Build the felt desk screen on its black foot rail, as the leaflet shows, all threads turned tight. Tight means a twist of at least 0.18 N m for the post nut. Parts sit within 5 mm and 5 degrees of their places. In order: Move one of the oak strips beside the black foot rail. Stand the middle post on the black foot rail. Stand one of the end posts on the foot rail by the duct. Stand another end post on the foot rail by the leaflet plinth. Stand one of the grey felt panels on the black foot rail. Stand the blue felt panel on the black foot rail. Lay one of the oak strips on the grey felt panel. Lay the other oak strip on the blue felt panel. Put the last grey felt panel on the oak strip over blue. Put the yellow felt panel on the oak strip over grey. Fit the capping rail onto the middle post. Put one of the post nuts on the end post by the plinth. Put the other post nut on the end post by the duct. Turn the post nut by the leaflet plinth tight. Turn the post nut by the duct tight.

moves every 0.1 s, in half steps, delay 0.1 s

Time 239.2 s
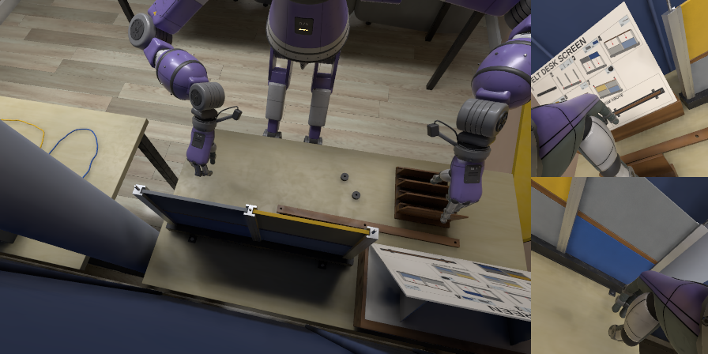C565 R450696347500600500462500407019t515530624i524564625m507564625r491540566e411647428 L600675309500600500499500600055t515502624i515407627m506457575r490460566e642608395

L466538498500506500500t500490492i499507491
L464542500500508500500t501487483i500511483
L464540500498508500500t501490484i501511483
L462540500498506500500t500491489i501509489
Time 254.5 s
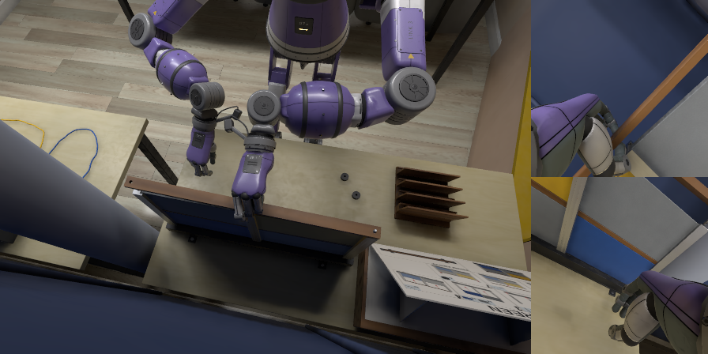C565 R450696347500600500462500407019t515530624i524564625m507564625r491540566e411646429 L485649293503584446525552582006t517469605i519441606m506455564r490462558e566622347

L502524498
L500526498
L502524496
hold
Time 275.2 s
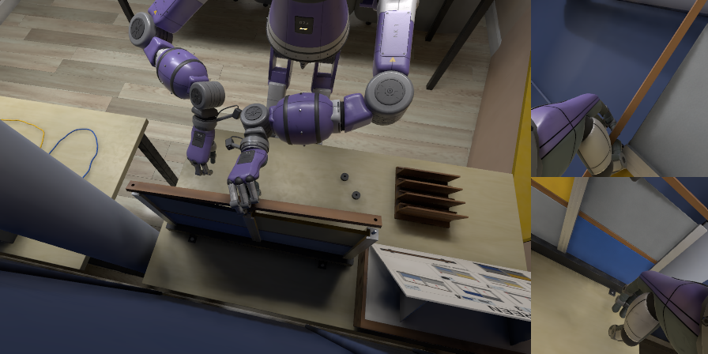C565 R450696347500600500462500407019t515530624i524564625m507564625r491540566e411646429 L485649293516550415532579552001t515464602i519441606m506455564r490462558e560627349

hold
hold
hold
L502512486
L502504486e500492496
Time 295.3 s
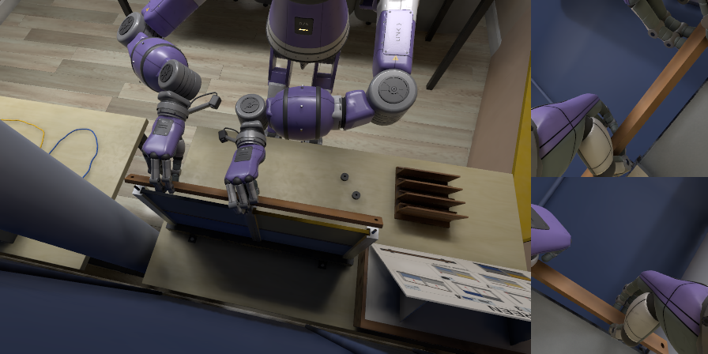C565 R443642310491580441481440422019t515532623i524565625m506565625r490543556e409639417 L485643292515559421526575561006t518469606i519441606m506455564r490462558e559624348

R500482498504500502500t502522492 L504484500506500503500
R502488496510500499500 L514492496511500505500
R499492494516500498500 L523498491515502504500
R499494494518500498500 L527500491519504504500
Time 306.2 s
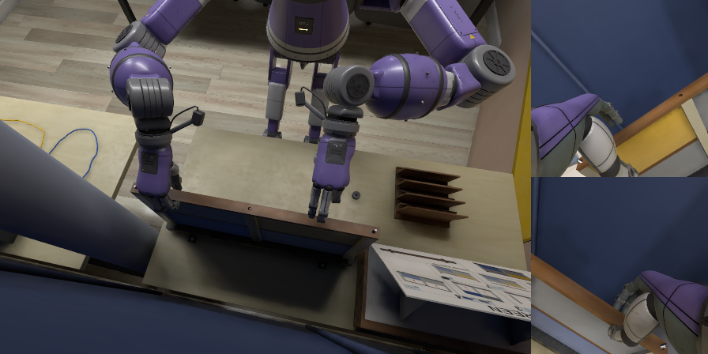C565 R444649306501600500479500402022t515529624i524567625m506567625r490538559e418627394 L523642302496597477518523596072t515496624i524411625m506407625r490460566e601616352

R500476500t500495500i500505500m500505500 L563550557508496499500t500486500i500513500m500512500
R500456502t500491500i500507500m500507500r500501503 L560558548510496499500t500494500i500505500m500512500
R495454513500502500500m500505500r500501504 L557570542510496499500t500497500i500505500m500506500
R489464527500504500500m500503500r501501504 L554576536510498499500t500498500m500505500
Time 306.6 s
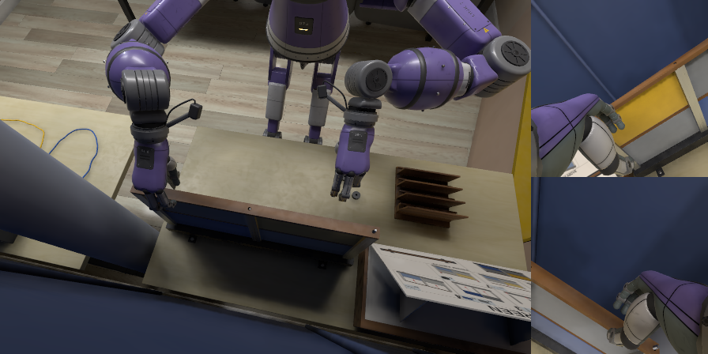C565 R444643306501600499479499402034t515523624i524572625m507572625r490538560e418625393 L536653314497598482515518597046t515483624i524423625m506421625r490460566e614618361

R475484549500508500500r500502504 L550580533508498499500m500503500
R465502568500510500500 L548582529508498497500t500497500i500502500e537510540
R457522579500510500500r500501502 L546584529508496497500t501487498i499507499m500507499r500500498e532508537
R451534582502510500500r500500501 L545584527508496499500t500497500i500502500m500501500r500500501
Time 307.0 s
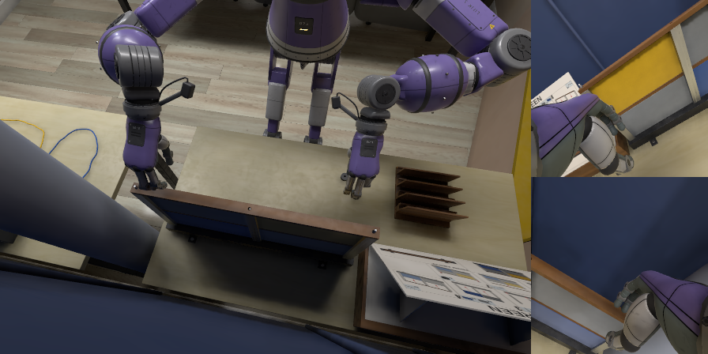C565 R438640318501600498473499404039t515520624i524574625m507574625r490540565e412624400 L547670321499599488514512598040t515481624i524426625m506425625r490460566e624622371

R451548580502512500500 L543584525508498499500t499501500i500499500r500500501
R452556578502512500500e459490599 L545586525508498499500t499506501
R456556573502510500500 L541586524508496499500
R460550569502510502500 L539586524508496499500i500499500
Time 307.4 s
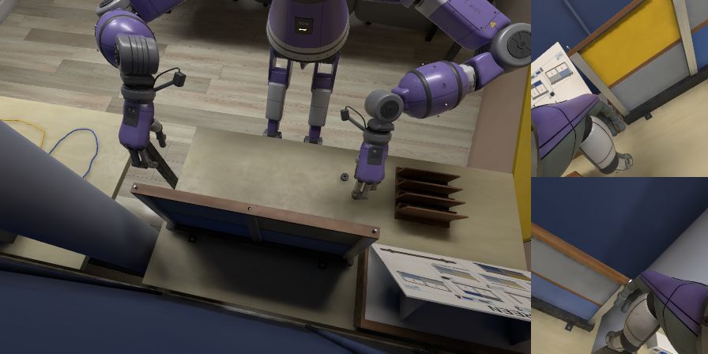C565 R428650334501600499466499406039t515520624i524574625m507574625r490540566e403625420 L557688327499600494512506599038t515480624i524427625m506426625r490460566e629624378

R466540558502508502500 L535588520508498499500
R476528539500506500500 L528582515506498499500
R488516519 L515566508504498500500
L507550505504498500500e492514497
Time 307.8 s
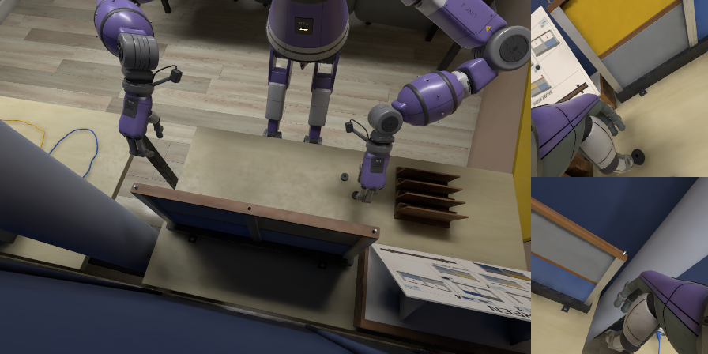C565 R422658345500600499461499408039t515520624i524574625m507574625r490540566e398619435 L563706331500600499510501600039t515480625i524426625m506426625r490460566e631628383

L502526502
hold
L500500500
hold
L500504500
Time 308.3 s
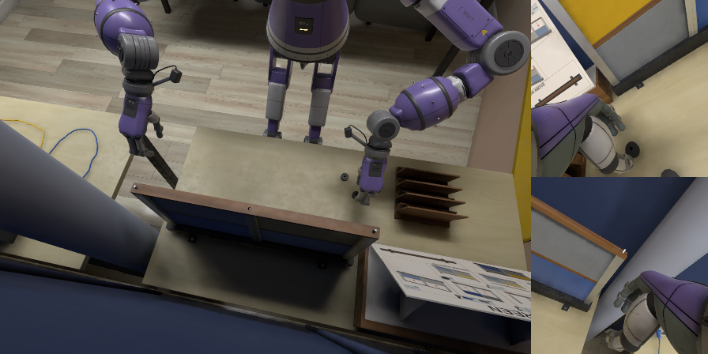C565 R422658346500600499461500408039t515520624i524574625m507574625r490540566e398619436 L564710331500600500509500600039t515480625i524426625m506426625r490460566e629630382

L500522500
L500540500498500500500
L500544500
L500538500
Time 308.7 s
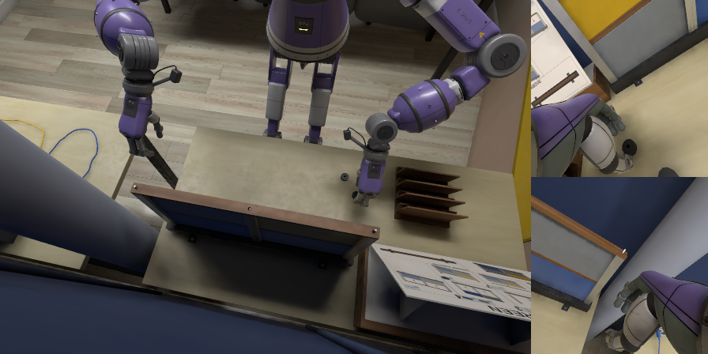C565 R422658345500600499461500408039t515520624i524574625m507574625r490540566e398619436 L564715331500600500509500600039t515480625i524426625m506426625r490460566e628632382

L500524500
hold
hold
hold
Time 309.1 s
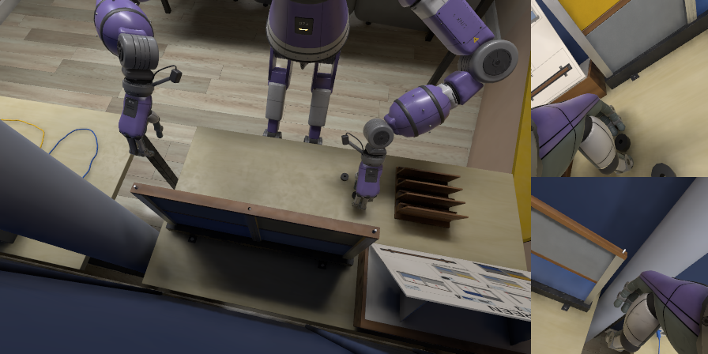C565 R422658346500600499461500408039t515520624i524574625m507574625r490540566e398619436 L564720331500600500509500600039t515481625i524426625m506426625r490460566e627635382

R522508500500498500500 Lt500494500i500505500m500505500
R548518501500494500500 Lt500489500i500511500m500511500
R574526500502488500500 Lt501491498i500504499m500504499r500500499
R589530500502486500500 Lt502477494i499509498m500509497r500500497
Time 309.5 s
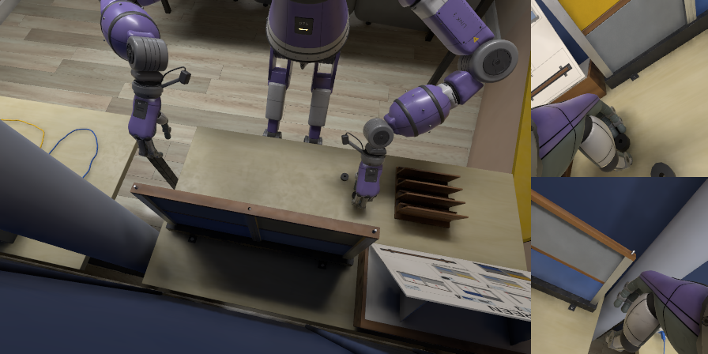C565 R428661346500600499463500407039t515520624i524574625m507574625r490540566e399621435 L564720331500600500509500600027t515475625i524433625m506433625r490460566e627635382

R599534499500484500500 Lt503467487i498515495m499514494
R599536501500486500500 Lt503468487i498518495m499516494r500500497
R599536501500486500500 Lt503472488i497519494r500500497
R603536500500484500500e539552449 Lt504472487
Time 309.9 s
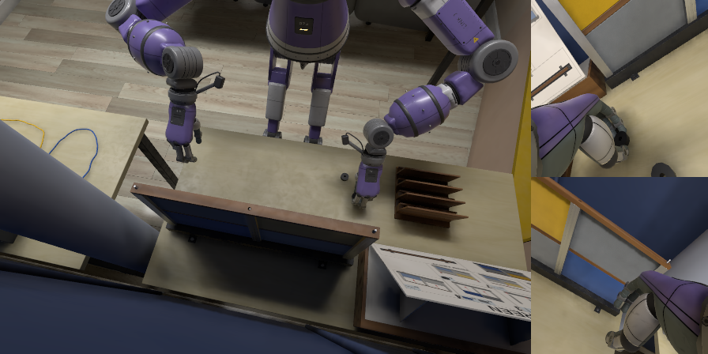C565 R449668346500600500474500404039t515520624i524574625m507574625r490540566e404632426 L564720331500600500509500600015t515466623i524434625m505437624r490460563e627635382

R601534501500484500500e541548451 Lt504474488i497517494m500512495r500500497
R601534501500484500500e547548452 L500496500t504477490i498515495m500510496r500500497
R599534501500486500500 L500482500t503480492i499512496m500508497
R599534501500486498500 L502468498500502502500t503482494i499512497m500507498r500499497
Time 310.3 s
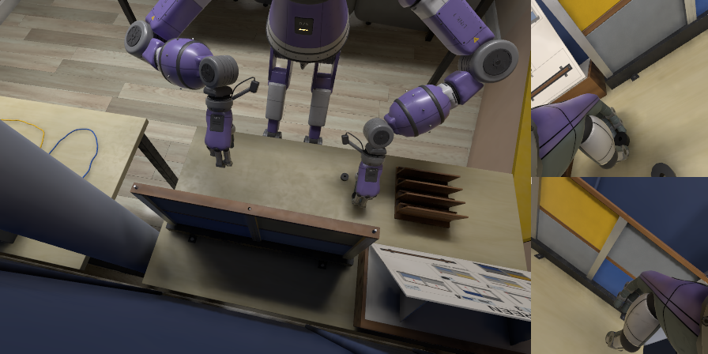C565 R470675346500600500485500401039t515520624i524574625m507574625r490540566e413643415 L564719331500600500509500600016t515466623i523434625m505437624r490460559e627635382

R603536500500484498500 L503462494497506510500t502484495m500506498
R603536500500484500500 L506464485492512521500t502485495i499511497
R599534503500484500500e564534463 L513464470493518527500t502487495i498510497m500505498r500499499
R599534503500484500500e562530465 L517460454493522529500t502488496i499508497m501504498
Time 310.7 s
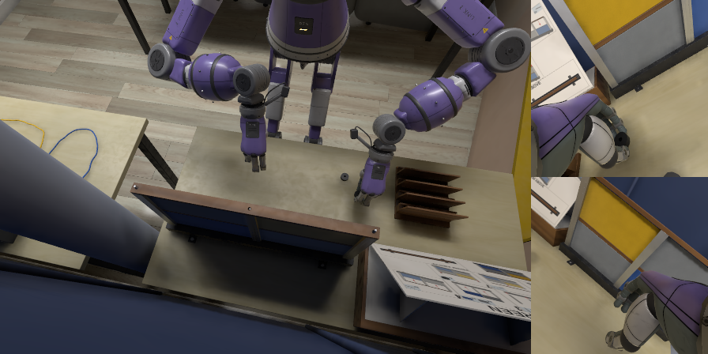C565 R492683346500600500496500400039t515520624i524574625m507574625r490540566e426653407 L564712329490599497515505599016t515467623i524434625m505437624r490459557e631630385

R599536501500486500500e567528468 L517450436495522529500t502489497m501504499r500499499
R601538501500486500500e571526472 L518438426497520527500t502485495i499509497m500505498r500499499
R601536503500484498500 L512418424500514518500t502482494i498511497m500507498
R599536503500484498500 L505410435503508510500t502481493e496438468
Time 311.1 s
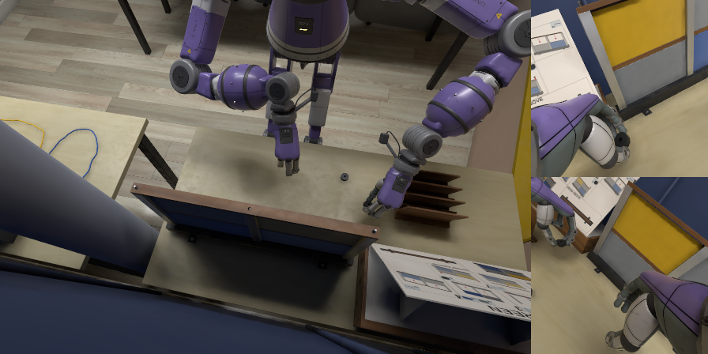C565 R513691346500600500507500400039t515520624i524574625m507574625r490540566e441659400 L567700315471596497528512595017t515468623i524435625m506437624r490457556e635621385

R599536503500484500500 L498400446506504503500t503480493i498512497m500508497
R601536503500484500500 L495394454508500499500
R601534503500484498500e575508485 L490392465507498495500t502482494m499507497
R601536503498484498500e573504486 L486392469507496493500t502483495i498511497
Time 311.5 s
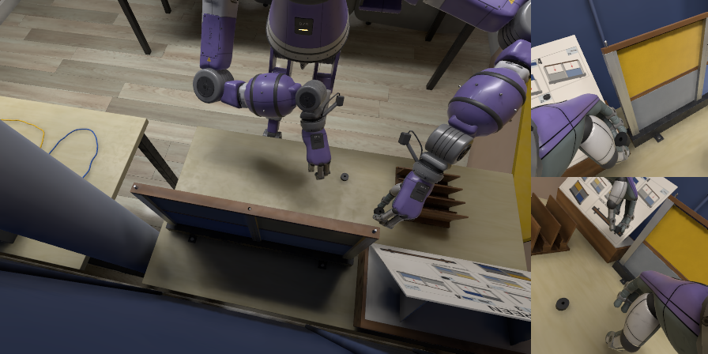C565 R534698347500600501519501402039t515520624i524574625m507574625r490540566e457663396 L567679304469595501529508595016t515467623i524435625m506437624r490457556e634610380

R595540503498484498500e569502490 L485390474505492491500t502485495m500506498
R583544503500484500500 L483392476505490489500t502486495i499510497m500505498
R561542501500484500500 L477392472503490488500t502487496i499509498m500504499
R532536502500486498500e515494492 L470400467502488486500t502488497i499508498
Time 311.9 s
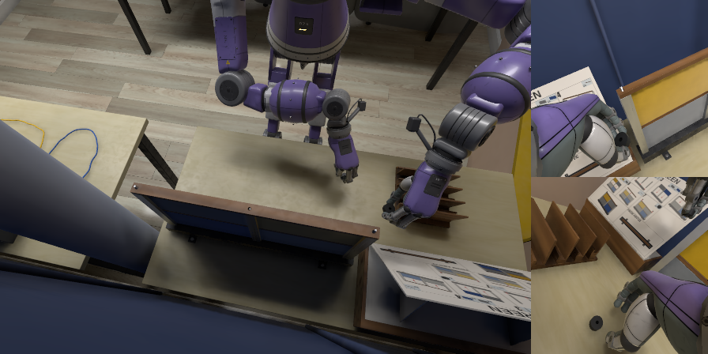C565 R553707347500600500530500405039t515520624i524574625m507574625r490540566e472663393 L564656299476597503524503597017t515468624i524435625m506437624r490457556e632603377

R512522501500492498500 L459410458500484482500
L448424450500482480500t502489497e434456435
L448456450498482480500t502490497m500503499e426462436
L454480453498482480500t501492497i499506498m500502499
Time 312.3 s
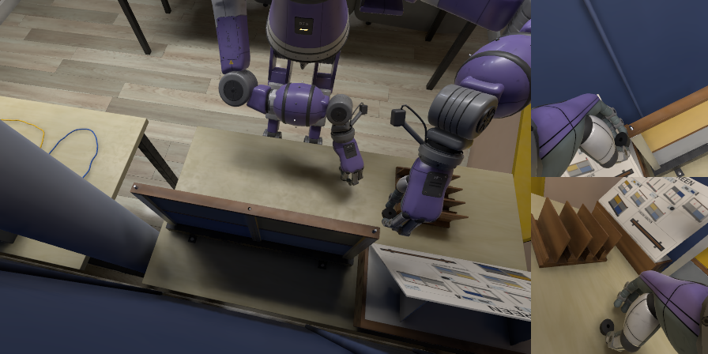C565 R556711347500600500535500406039t515520624i524574625m507574625r490540566e475663392 L555638290488599502513500599017t515468624i524435625m506437625r490457556e622595366

L468506467498486482500t501493498
L482516482498490486500t501493498m500501499
L493514495499494492500t501490497i499507498m500503499
R500500500 L498506498t502487496i499508498m500504499
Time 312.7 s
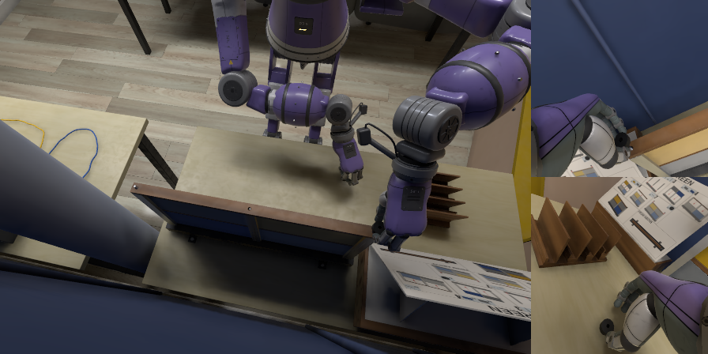C565 R556711347500600500535500406039t515520624i524574625m507574625r490540566e474663392 L550640284500600500504500600018t515468624i524435625m506437624r490457556e610592357

Lt502485495i499509497m500505498
L500500500498500500500
Li498510497m500505498
hold
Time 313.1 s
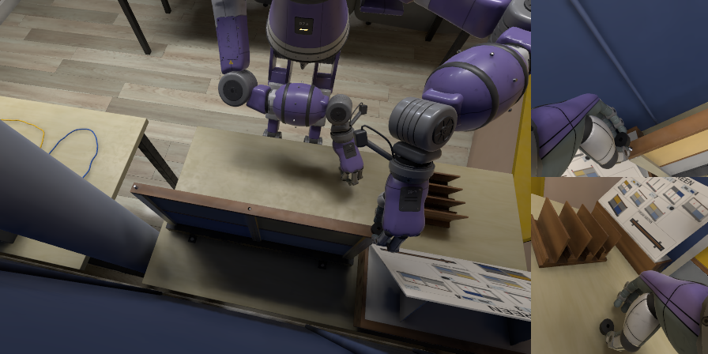C565 R556711347500600500535500406039t515520624i524574625m507574625r490540566e474663392 L549640283500600499503501600017t515468624i524435625m506437624r490457556e609592356

Lt502485495m500505498r500504502
hold
hold
Lr500502501
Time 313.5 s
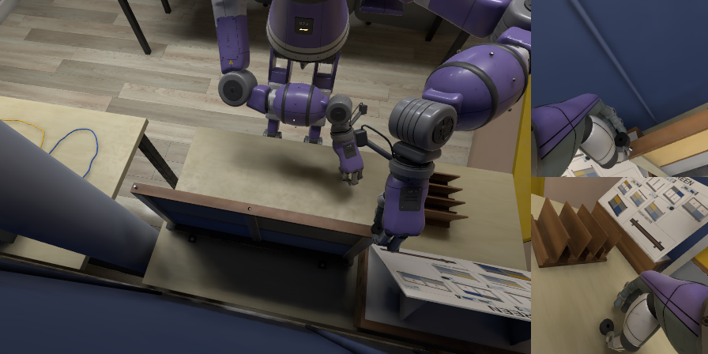C565 R556711347500600500535500406039t515520624i524574625m507574625r490540566e474663392 L549640283500600499503501600017t515468624i523435625m506437624r490461558e609592356

hold
Lr500501501
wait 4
R500520500
R502542500
R502546500
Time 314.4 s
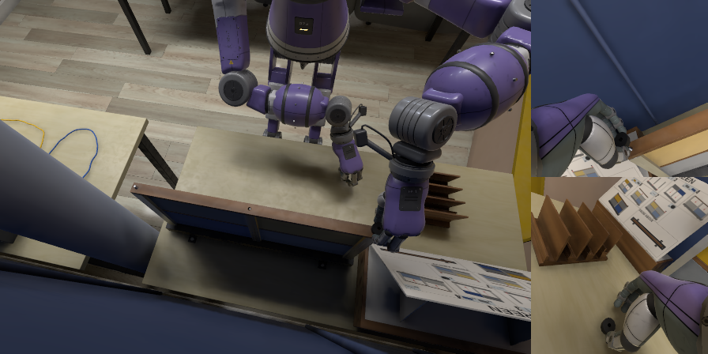C565 R556714347500600500535500406039t515520624i524574625m507574625r490540566e474663393 L549640283500600499503501600017t515468624i523435625m506437624r490462559e609592356

R500538500
R498522500
R500508500
hold
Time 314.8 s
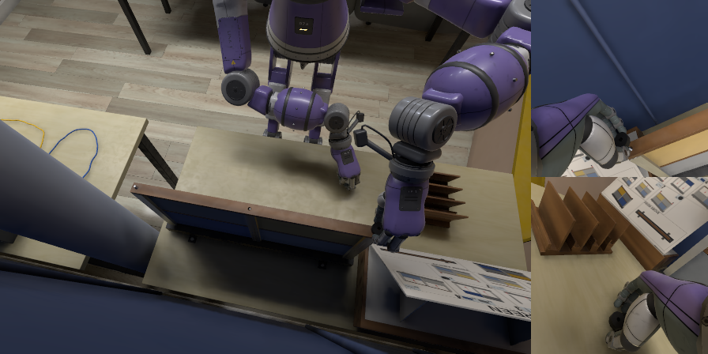C565 R556720347500600500535500406039t515520624i524574625m507574625r490540566e476665395 L549640283500600499503501600017t515468624i523435625m506437624r490462559e609592356

R500500500
Rt500502500i500499500m500498500
Rt500508500i500493500m500492500
Rt500510500i500489500m500489500
Rt499500500i500498500m500499500
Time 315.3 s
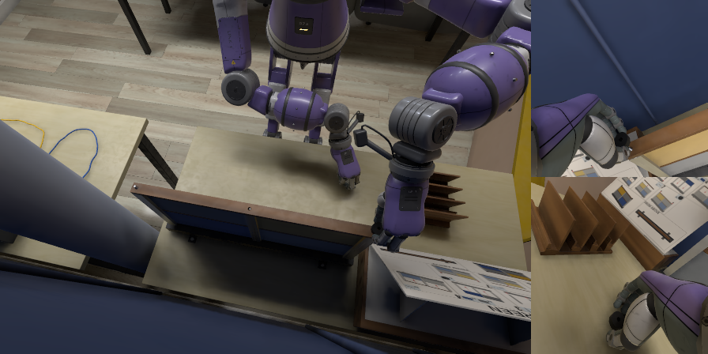C565 R556720347500600500535500406031t516524624i524571625m507570625r490540566e476665395 L549640283500600499503501600017t515468624i523435625m506437624r490462559e609592356

Rt500509498i499497499m500497498r500501499
Rt499500500i499499500m500498500r500500501
Rt500502501i500497501r500500501
Rt500496501m500502501
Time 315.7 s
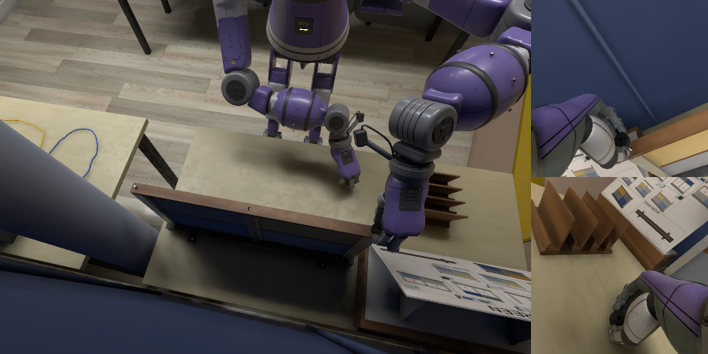C565 R556720347500600500535500406022t515529624i523566625m507566625r490540566e476665395 L549640283500600499503501600017t515468624i523435625m506437624r490462559e609592356

Rt500501500i500501500m499500500
Rt501517495i499493497m499492497r500500498
Rt503529490i498487496m499485495r500500497
Rt503530488i498485495m500485494
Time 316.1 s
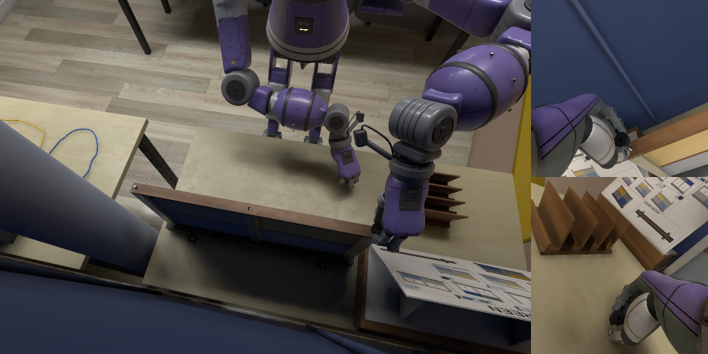C565 R556720347500600500535500406018t515531624i524564624m506564625r490540565e476665395 L549640283500600499503501600017t515468624i523435625m506437624r490462559e609592356

R500498500t503527489i498487496r500500497
R500482500498498500500t502524491m500487495r500500497
R496466500t502520493i498489497m499488496e486492487
R484458498491496495500t501517494i498491497m499490496r500500497e465492490
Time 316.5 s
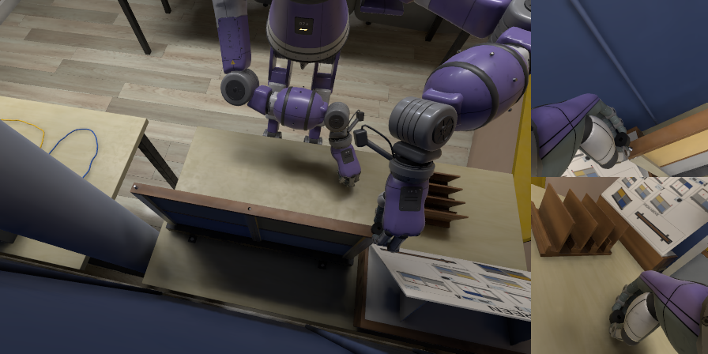C565 R556718347500600499536499407017t515532624i524564625m506564625r490540562e475665395 L550640283500600499503501600017t515468624i523435625m506437624r490462559e609592356

R465458494483492492500t501514495i499493498m500492497r500501497
R436456489479488488500t501511497i499495499m501494498
R412456484481486488500t500509498i499496499m501495498r500501497
R397458479485488490500t500508498r500501498e377474514
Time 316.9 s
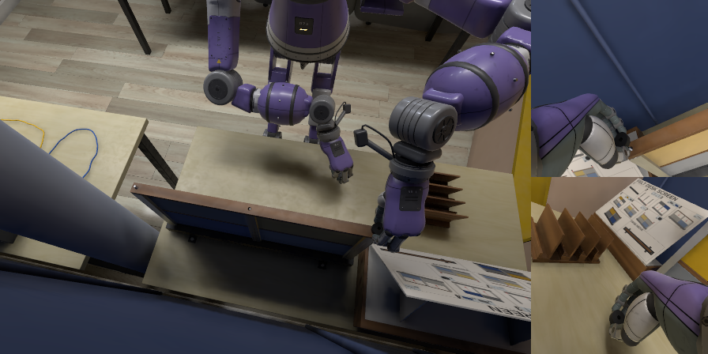C565 R547709345507599488541486410018t515531624i524564625m506564625r490541558e463663394 L550640283500600499503501600017t515468624i523435625m506437624r490462559e609592356

R395460478487488491500i499497499m500495498r500501498e381462516
R395462476489488491500t500508498m500496498r500501499e387454519
R399460475493490493500t500507498r500501499e398448522
R401458475495492494500e408440519
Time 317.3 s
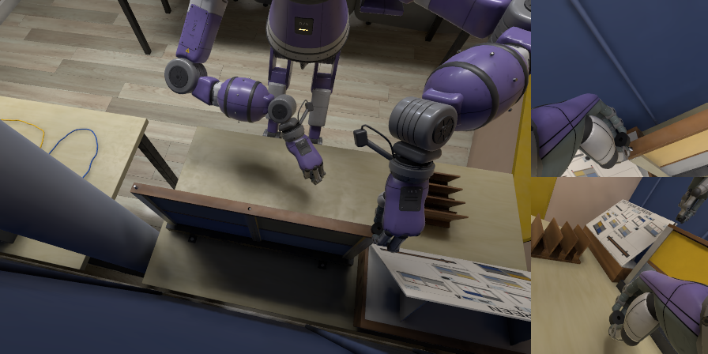C565 R525700340515597480547475416019t515531624i524564625m506564625r490542556e438656398 L549640283500600499503501600017t515468624i523435625m506437624r490462559e609592356

R402454473496492496500t501509497m500495498 L500500500
R402452473498492498500t501511497i499496499m500494498
R404448473500492498500t501512497i499495499m500493498
R407446474502494498500t501513496i499494498m500493497
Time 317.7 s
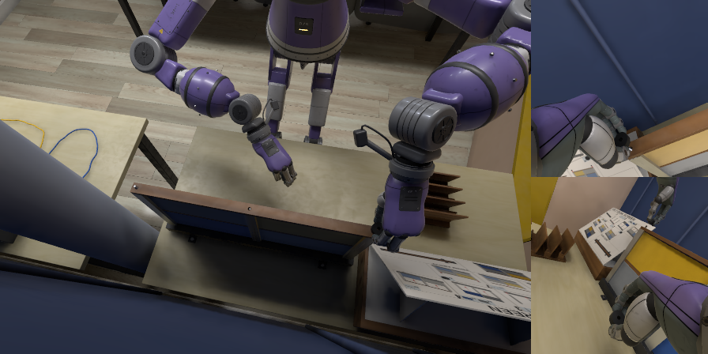C565 R504690334519596478552471419018t515531624i523564625m506564625r490543556e420642402 L549640283500600499503501600017t515468624i523435625m506437624r490462559e609592356

R409442476502496500500
R411438476502496502500
R411434478504498504500i499495499e461404514
R413430480504500504500e468410518
